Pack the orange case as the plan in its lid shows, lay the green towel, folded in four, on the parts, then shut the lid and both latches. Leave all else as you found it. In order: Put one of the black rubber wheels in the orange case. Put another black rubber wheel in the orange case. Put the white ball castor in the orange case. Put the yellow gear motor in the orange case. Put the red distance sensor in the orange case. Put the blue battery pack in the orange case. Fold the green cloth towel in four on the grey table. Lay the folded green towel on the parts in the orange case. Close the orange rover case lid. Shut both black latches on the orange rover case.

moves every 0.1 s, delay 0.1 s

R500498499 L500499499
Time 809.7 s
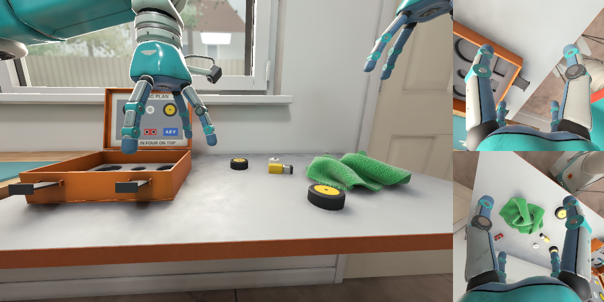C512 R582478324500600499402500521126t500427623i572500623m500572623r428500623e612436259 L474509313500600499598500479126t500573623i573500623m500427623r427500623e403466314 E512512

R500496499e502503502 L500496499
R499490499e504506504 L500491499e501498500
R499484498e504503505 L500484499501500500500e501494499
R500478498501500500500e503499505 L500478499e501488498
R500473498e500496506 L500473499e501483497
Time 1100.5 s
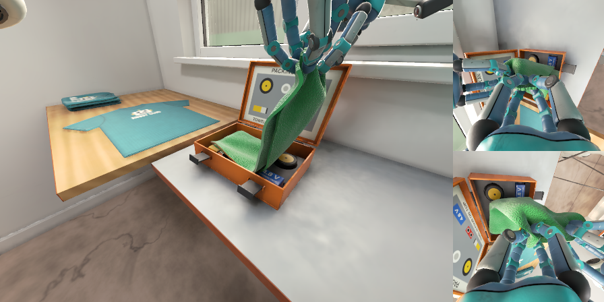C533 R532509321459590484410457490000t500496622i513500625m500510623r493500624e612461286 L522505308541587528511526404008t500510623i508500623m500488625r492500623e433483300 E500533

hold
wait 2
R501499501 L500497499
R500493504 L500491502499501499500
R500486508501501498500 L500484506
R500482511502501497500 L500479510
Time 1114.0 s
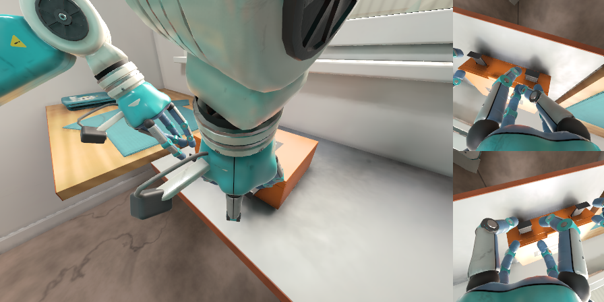C533 R502544293506590543511456589048t500469623i531500623m500531623r469500623e554457299 L472544319543590510413544480000t500483616i523500631m500478631r479500631e395521274 E500533

Lt500498499i497500499
Lt500501500i493500493m500512492r509500492
Lt500508505i495500480m500509479r504500480
Lt500516508i498500467m500506465r498500466
Lt500514507i506500468m500502465r492500471
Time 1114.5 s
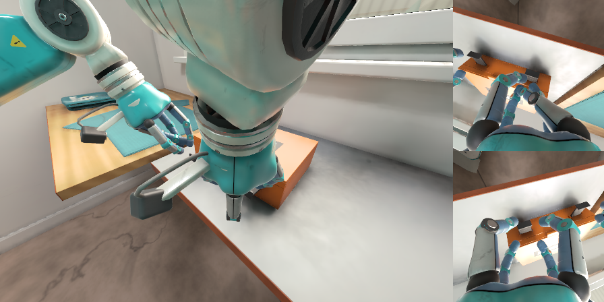C533 R502544293506590543511456589048t500469623i531500623m500531623r469500623e554457298 L472544319543590510413544480000t500483615i511500617m500478623r491500617e395521274 E500533

Lt500518508i508500483m500503475r492500483
Lt500507502r495500494
Lt500504501i504500498m500497498r496500498
Lt500501500i502500497m500498497r498500497
Rt500503500i499500501m500499501r501500501 Lm500500497
Rt500514502i496500502m500500504r500500504 Lm500500498
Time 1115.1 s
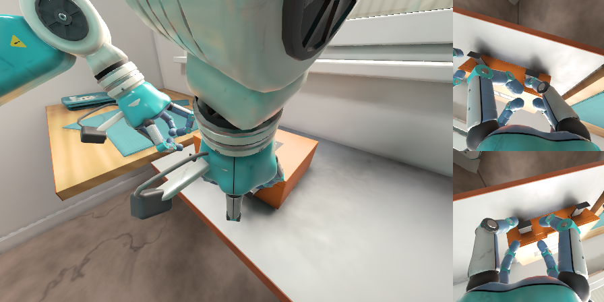C533 R502544293506590543511456589048t500469623i531500623m500531623r469500623e554457299 L472544319543590510413544480007t500500623i519500592m500481593r481500593e395521274 E500533

Rt500532499i496500506m500492506r509500506 Lt500499500
Rt500545490i489500506m500488506r513500506
Rt500539486m500487503r513500503
hold
Ri495500500r504500500
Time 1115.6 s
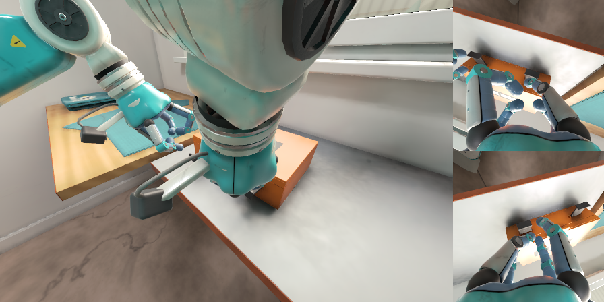C533 R502544293506590543511456589000t500512618i524500630m500523631r477500631e554457299 L472544319543590510413544480006t500500623i519500591m500481591r481500591e395521274 E500533

Rt500503498i497500499m500496499r502500499
Rt500497502i495500493m500489493r510500492
Rt500493503i495500479m500492479r504500480
Rt500487506i499500468m500497465r498500467
Rt500485507i506500469m500499467r492500471
